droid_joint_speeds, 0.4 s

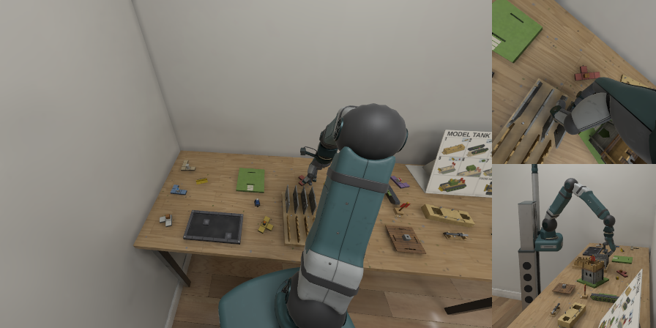R joints 33 28 105 47 -4, 439 -229 915, -53 29 -80, 70 -39 -60, 0, tips 47 36 103, 19 34 105, 6 43 74. Torso joints 598. Base. Camera 19 154 1552, 68 -17 -71, -24 -97 0

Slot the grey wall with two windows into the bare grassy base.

[-0.02, 0.16, 0.05, -0.21, 0.02, 1.00, 0.005, 0.000, -0.001, 0.000, 0.000, 0.000, 0.000, 0.000, 0.000, 0.000, 0.000, 0.000, 0.000]
